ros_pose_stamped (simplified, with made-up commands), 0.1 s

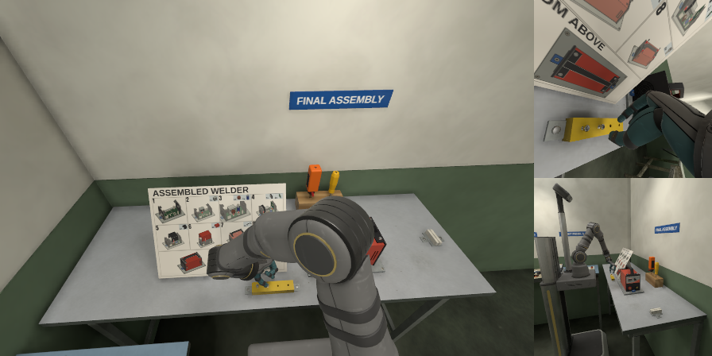R 335 127 62, -24 -24 -94, 71 -71 0, 10, tips 12 23 104, 13 55 106, 5 37 62. Base. Camera 25 154 715, 77 -5 -64, -7 -100 0
pose: {position: {x: 0.3354, y: 0.1274, z: 0.0617}, orientation: {x: 0.910, y: 0.376, z: -0.161, w: 0.068}}
gripper: {position: 0.0101}
thumb: {thumb_x: 0.0124, thumb_y: 0.0234, thumb_z: 0.1044}
index: {index_x: 0.0130, index_y: 0.0554, index_z: 0.1056}
middle: {middle_x: 0.0054, middle_y: 0.0367, middle_z: 0.0622}
base: {forward: 0.0000, left: 0.0000, turn_left: 0.000}

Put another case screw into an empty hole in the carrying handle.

pose: {position: {x: 0.3353, y: 0.1323, z: 0.0544}, orientation: {x: 0.910, y: 0.376, z: -0.160, w: 0.066}}
gripper: {position: 0.0103}
thumb: {thumb_x: 0.0125, thumb_y: 0.0238, thumb_z: 0.1044}
index: {index_x: 0.0129, index_y: 0.0552, index_z: 0.1056}
base: {forward: 0.0000, left: -0.0002, turn_left: 0.000}
